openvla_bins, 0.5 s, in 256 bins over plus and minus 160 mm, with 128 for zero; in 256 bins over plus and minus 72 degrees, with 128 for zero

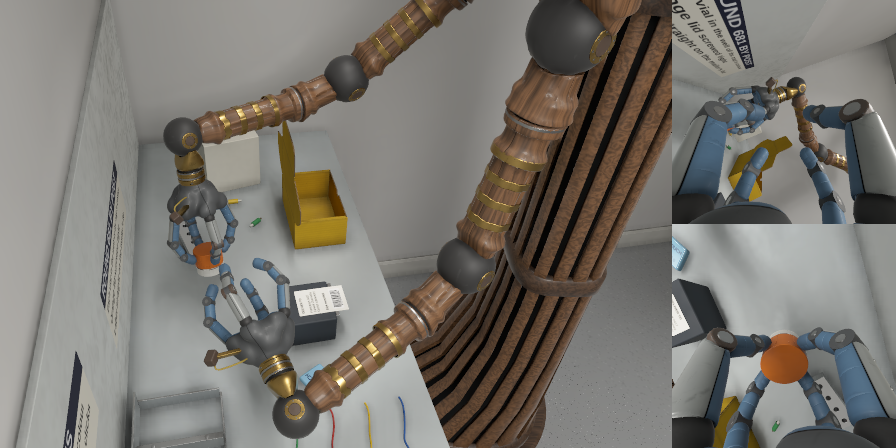R -301 64 1389, 8 89 46, -58 -33 75, 58, tips 0 -38 178, 39 0 178, 0 39 178, -39 0 178. L -193 108 1153, -44 -79 43, -25 -36 -90, 79, tips 0 50 179, 50 0 179, 0 -49 179, -50 0 179. Base. Camera 1100, 5 -76 -65

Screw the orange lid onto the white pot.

133 110 106 99 63 93 56 128 128 128 128 128 128 128 128 128 128 128 128 111 100 177 167 187 97 104 128 128 128 128 128 128 128 128 128 128 128 128 128 128 128
